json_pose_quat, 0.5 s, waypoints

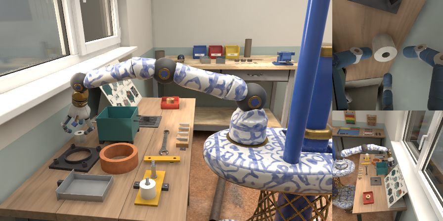R 776 -11 62, 30 -27 -92, 90 -25 36, 60, tips 0 -37 139, 33 19 140, -33 19 140. Base. Camera 251 930 523, 13 -92 -36, -99 -13 -2
{"arm": {"position": [0.776, -0.011, 0.062], "rotation": [0.200, 0.790, 0.579, 0.041], "gripper": 0.060, "thumb": [0.000, -0.037, 0.139], "index": [0.033, 0.019, 0.140], "middle": [-0.033, 0.019, 0.140]}, "base": [0.000, 0.000, 0.000]}

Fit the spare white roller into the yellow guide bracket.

{"arm": {"position": [0.778, -0.019, 0.030], "rotation": [0.201, 0.789, 0.579, 0.041]}}
